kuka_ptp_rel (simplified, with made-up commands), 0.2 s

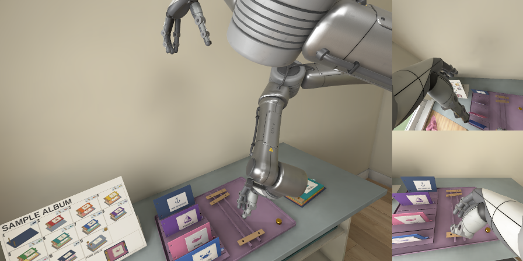R joints 101 3 -105 81 -112 82 -2, 563 138 159, 37 29 -88, 46 -88 -10, 27, tips 15 29 134, 25 72 135, 7 73 136, -11 72 131. L joints 113 43 -58 79 80 -101 59, 691 77 706, 0 0 -100, -100 0 0, 104, tips 9 10 133, 25 -112 135, 6 -113 135, -11 -113 131. Torso joints 810. Base. Camera 379 609 690, 51 -77 -38, -86 -48 -18

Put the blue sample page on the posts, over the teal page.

R: PTP_REL {A1 1.48, A2 -2.36, A3 -0.72, A4 -3.75, A5 -7.18, A6 -6.23, A7 -4.52}
R: GRIP(27.0)
